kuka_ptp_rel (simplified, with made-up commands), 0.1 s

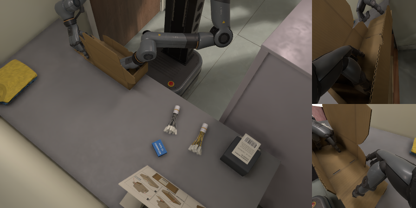R joints 5 32 -9 102 67 -70 -1, 513 -195 37, -27 47 -84, 90 43 -5, 70, tips 17 -12 122, 29 104 124, 6 44 75, -13 40 67. L joints 14 33 -42 110 35 -58 -2, 497 51 14, 1 -1 -100, -62 79 -2, 73, tips 17 15 121, 29 -105 124, 6 -44 75, -13 -40 67. Torso joints 651. Base. Camera 1023 599 1146, -37 -26 -89, -59 81 1

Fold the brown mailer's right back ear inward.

R: PTP_REL {A1 0.22, A2 -1.78, A3 -1.69, A4 0.77, A5 -2.31, A6 0.18, A7 1.59}
R: GRIP(69.9)
L: PTP_REL {A1 0.05, A2 0.07, A3 0.11, A4 -0.13, A5 0.30, A6 0.08, A7 -0.17}
L: GRIP(69.3)
L: SET_thumb({thumb_x 0.1, thumb_y -1.2, thumb_z 0.1})
